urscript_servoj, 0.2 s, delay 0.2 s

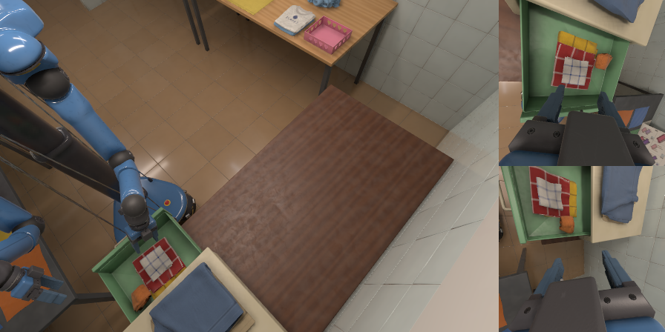R joints 4 14 132 12 -115 -98, 525 -207 370, 51 15 -85, 83 17 53, 74. L joints -9 19 102 22 -106 20, 556 60 261, 16 -40 -90, 0 -92 40, 64. Torso joints 776. Base. Camera 991 300 1232, -36 24 -90, 70 71 -8
servoj([0.0756, 0.2452, 2.3020, 0.2126, -2.0077, -1.7190]) # right
rq_move(53) # right
servoj([-0.1527, 0.3335, 1.7840, 0.3904, -1.8541, 0.3496]) # left
rq_move(80) # left
set_torso([0.776])
set_base([0.000, 0.000, 0.0000])

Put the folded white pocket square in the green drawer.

servoj([0.0755, 0.2443, 2.3010, 0.2124, -2.0062, -1.7194]) # right
rq_move(0) # right
servoj([-0.1470, 0.3131, 1.9467, 0.3534, -1.9114, 0.3780]) # left
rq_move(0) # left
set_base([0.000, 0.000, -0.0002])
